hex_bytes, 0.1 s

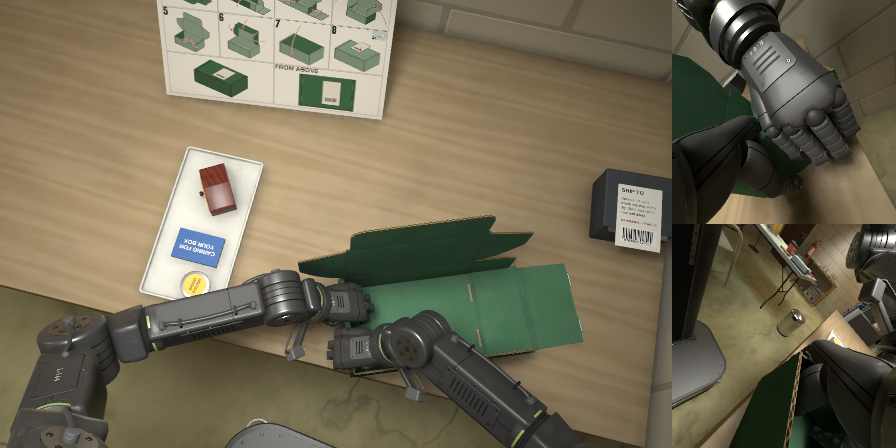R 29 1202 156, -1 100 2, -100 -1 -2, 4, tips 13 32 102, 17 48 104, 3 50 104, -10 52 101, -23 54 92. L 21 1198 228, 0 100 0, -99 0 -14, 30, tips 13 -18 105, 18 -61 105, 3 -61 105, -10 -61 102, -23 -62 92. Base. Camera 2043, 0 95 32, 100 0 0

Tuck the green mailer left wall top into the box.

800800800800800800FFF800800800800800800800800800800800800800800800800800800800800800BDE8007DA80080081A80080082680080081A800800826800800800800
